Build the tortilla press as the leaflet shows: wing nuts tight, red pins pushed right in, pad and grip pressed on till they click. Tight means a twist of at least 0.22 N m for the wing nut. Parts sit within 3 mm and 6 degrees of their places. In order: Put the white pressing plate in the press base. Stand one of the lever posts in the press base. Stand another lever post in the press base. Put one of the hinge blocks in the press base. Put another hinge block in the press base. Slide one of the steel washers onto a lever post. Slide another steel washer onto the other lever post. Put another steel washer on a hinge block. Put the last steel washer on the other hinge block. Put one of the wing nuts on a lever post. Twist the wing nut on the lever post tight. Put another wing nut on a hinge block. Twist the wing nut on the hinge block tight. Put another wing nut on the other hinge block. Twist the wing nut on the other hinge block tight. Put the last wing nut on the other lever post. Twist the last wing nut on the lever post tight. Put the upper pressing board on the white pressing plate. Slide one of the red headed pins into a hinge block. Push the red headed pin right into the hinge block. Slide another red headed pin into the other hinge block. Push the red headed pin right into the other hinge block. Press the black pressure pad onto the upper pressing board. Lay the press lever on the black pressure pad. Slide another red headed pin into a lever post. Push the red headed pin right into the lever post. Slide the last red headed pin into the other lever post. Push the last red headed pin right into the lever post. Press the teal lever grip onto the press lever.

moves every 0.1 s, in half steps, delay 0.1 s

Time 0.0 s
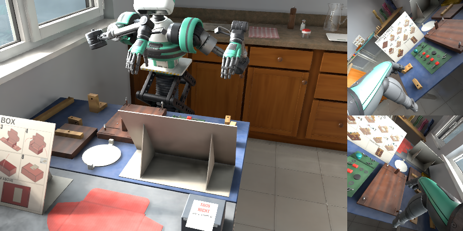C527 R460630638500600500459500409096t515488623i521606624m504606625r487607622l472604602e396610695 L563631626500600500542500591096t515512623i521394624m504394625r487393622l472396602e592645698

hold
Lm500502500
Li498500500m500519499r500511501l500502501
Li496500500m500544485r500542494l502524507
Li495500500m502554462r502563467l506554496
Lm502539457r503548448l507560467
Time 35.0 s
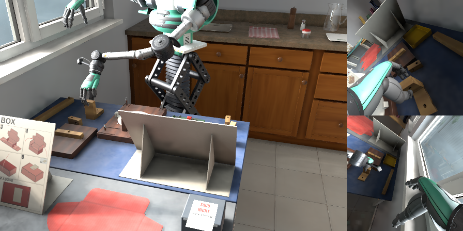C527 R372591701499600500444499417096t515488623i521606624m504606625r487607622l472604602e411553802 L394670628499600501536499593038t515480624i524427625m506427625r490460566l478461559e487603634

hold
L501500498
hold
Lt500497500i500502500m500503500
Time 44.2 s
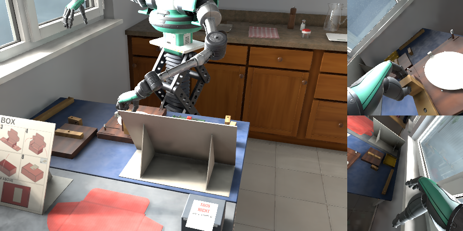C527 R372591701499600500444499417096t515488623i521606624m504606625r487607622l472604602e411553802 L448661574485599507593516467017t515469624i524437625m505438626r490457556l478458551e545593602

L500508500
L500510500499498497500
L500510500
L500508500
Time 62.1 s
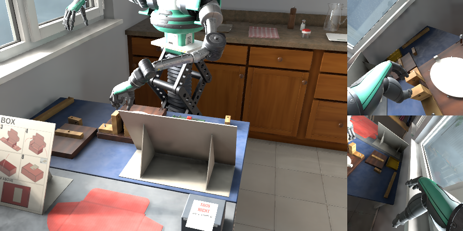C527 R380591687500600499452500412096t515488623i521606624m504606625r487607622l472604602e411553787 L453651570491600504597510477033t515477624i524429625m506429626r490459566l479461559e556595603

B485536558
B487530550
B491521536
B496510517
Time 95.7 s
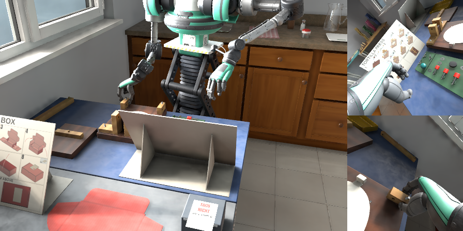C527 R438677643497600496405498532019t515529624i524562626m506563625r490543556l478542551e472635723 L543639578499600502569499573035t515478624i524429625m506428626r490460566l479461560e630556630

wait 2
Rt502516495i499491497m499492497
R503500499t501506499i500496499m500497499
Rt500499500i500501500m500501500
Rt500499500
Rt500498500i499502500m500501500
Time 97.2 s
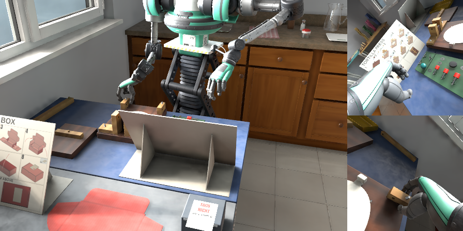C527 R438677643497600496405498532036t515522624i524572626m506572625r490541561l479538557e472635723 L543639578499600502569499573035t515478624i524429625m506428626r490460566l479461560e630556630

R498474499r500500502
R500482500r500500502
hold
Rr500500502
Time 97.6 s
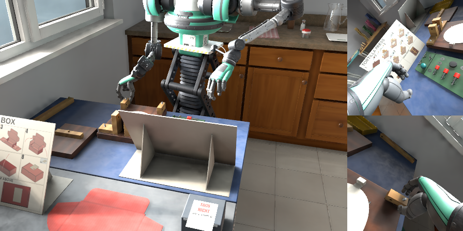C527 R438672643497600496405498532036t515521624i524572626m506572625r490541564l478539559e472635722 L543639578499600502569499573035t515478624i524429625m506428626r490460566l479461560e630556630

Rr500499501
Rr500499501
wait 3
R497500501
hold
hold
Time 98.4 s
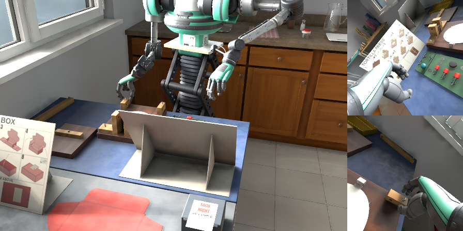C527 R438672644497600496405498532036t515521624i524572626m506572625r490540566l479539559e472635722 L543639578499600502569499573035t515478624i524429625m506428626r490460566l479461560e630556630

hold
Ri500501500
Rt500493501i499509501m499491495
Rt500482502i496521502m499478480
Rt500472500i495528499m500473461
Rt500475497i494522496m501483461
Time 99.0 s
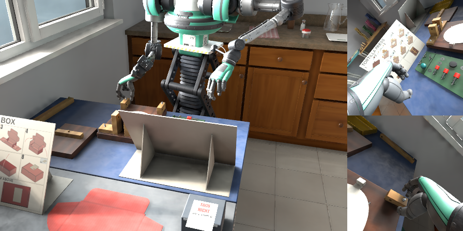C527 R438672644497600496405498532048t515508626i521589628m505554610r490540566l479539559e472635722 L543639578499600502569499573035t515478624i524429625m506428626r490460566l479461560e630556630

Ri495511496m501496474
Rm501500489
Rm500500495
hold
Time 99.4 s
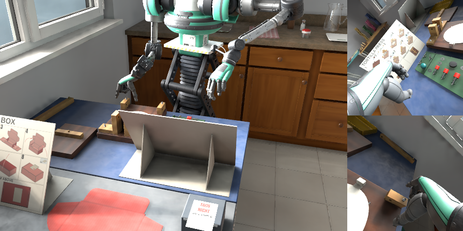C527 R438672644497600496405498532069t515489623i516601625m506544576r490540566l479539559e472635722 L543639578499600502569499573035t515478624i524429625m506428626r490460566l479461560e630556630

R500498500t501503501i499500500m500500499
R503488497500498500500t500513501i499495500
R506472494500494500500t500515500i500490500
R519462481500482500500t500514495i500489497
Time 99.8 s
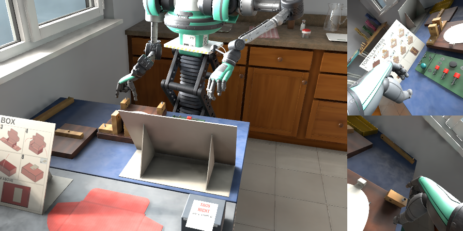C527 R439670643497600496405498530054t515500624i515594626m506544574r490540566l479539559e471635722 L543639578499600502569499573035t515478624i524429625m506428626r490460566l479461560e630556630

R533460465501466498500t500512487i500490490
R549470449503452499500t501511485i501489483
R559482440502444501500t501510488i501490486
R565494436500440500500t501512494i501490493e482496485
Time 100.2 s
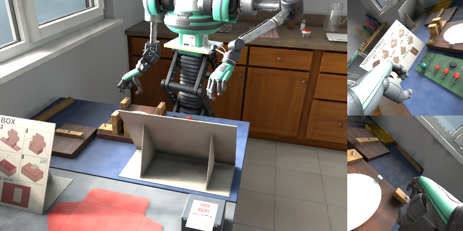C527 R449663633498600497400498498030t516516608i516578609m506544574r490540566l479539559e470634719 L543639578499600502569499573035t515478624i524429625m506428626r490460566l479461560e630556630

R565500436501438498500t501510498i501490498
R565504436501436498500t501504500i501495500
R563504433501436498500i500496500e477494475
R563504433501438498500t500499500i500498500e459488467
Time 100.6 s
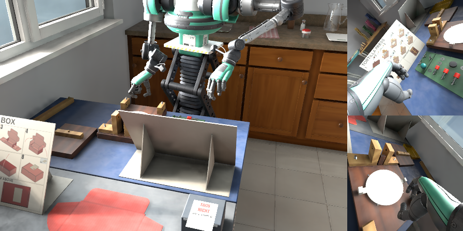C527 R463664619499600498412499453018t517524607i517570608m506544574r490540566l479539559e465633714 L543639578499600502569499573035t515478624i524429625m506428626r490460566l479461560e630556630

R563504433501438498500t500500499e462486463
R565504434501438498500i500498499e477486462
R565506434499438497500i500500499
R565510434498436499500t500501500i500499500
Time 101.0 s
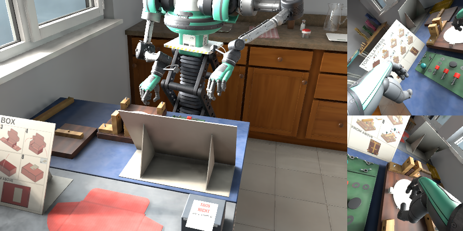C527 R477665605500600499442499419017t517524606i517567607m506544574r490540566l479539559e460630705 L543639578499600502569499573035t515478624i524429625m506428626r490460566l479461560e630556630

R565518434500436500500t500505499i501496499m500500498r500500498l500500498
R562530437501440498500t500507498i501493497m500500497r500500497l501500497
R556544441499446497500t500500501i500502501m500500501r500500501l500500501
R544556454499458497500l500500502
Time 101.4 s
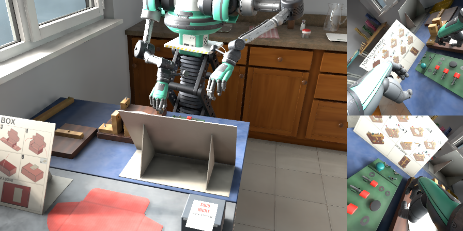C527 R490671591499600500482500402010t517529605i518564606m506543572r490540564l479539558e461625694 L543639578499600502569499573035t515478624i524429625m506428626r490460566l479461560e630556630

R530560468499470497500
R517552482498482499500t500499500e504490482
R508538494e497492490
R503524499e494494494
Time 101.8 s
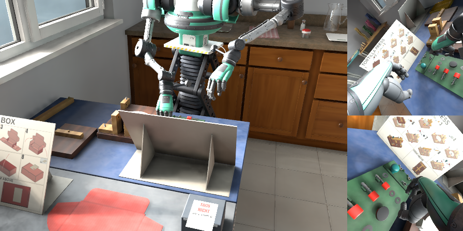C527 R495682587499600500498500400015t517526606i517568608m506544575r490540566l479539560e462623689 L543639578499600502569499573035t515478624i524429625m506428626r490460566l479461560e630556630

R500514500499500497500e491496495
R500506500e492498497
hold
hold
